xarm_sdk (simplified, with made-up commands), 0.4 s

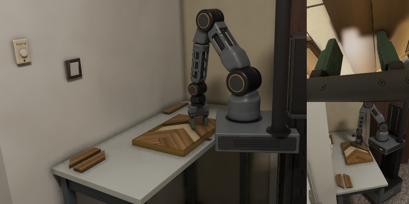R 272 -158 42, 0 0 -100, -93 -36 0, 55. Base. Camera 145 1382 602, 22 -94 -27, -98 -21 -7
arm.set_servo_cartesian([272.0, -157.6, 41.9, -179.9, -0.3, -68.9])
arm.set_gripper_position(502)
base.move(0.0, 0.0, 0.0)

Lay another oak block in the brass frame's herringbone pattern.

arm.set_servo_cartesian([303.1, -130.8, 61.5, -179.9, -0.3, -72.2])
arm.set_gripper_position(529)
